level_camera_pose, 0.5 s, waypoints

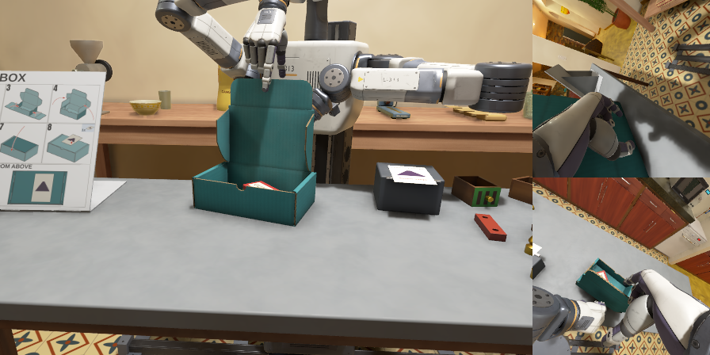R 17 33 788, 7 98 19, -33 21 -92, 71, tips 15 -12 123, 16 106 124, 6 43 74, -10 40 66, -22 39 59. L 34 226 803, -16 90 -40, 92 0 -38, 33, tips 15 -14 124, 15 -80 125, 6 -43 74, -10 -40 66, -21 -39 59. Base. Camera 287, 0 31 95, 100 -1 0
R504508447507598519467521408071t500500500i500500500m500500500r500500500l500500500 L509557451484590460592500462033t500500500i500500500m500500500r500500500l500500500 B500500500

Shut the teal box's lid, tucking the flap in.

R506512449507598519467521408072 L508557451484590460592500462033r499500500
